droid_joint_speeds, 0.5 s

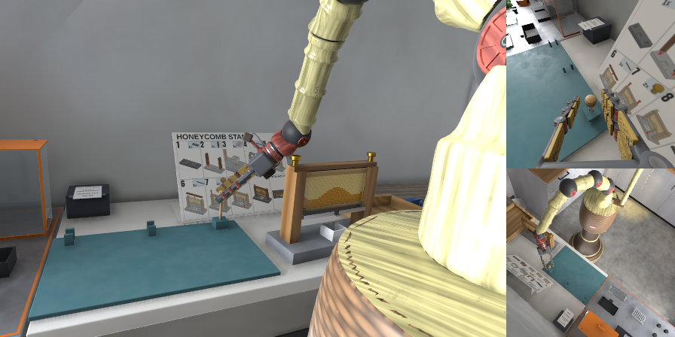R joints 35 50 21 77 73 45 45, 719 -249 966, 54 45 -71, 64 -77 0, 46. Torso joints 390. Base. Camera 23 361 1272, 67 -70 -24, -71 -70 7

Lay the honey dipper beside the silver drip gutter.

[0.00, 0.01, 0.00, 0.00, 0.00, 0.00, 0.01, 0.84, 0.000, 0.000, 0.000, 0.000]
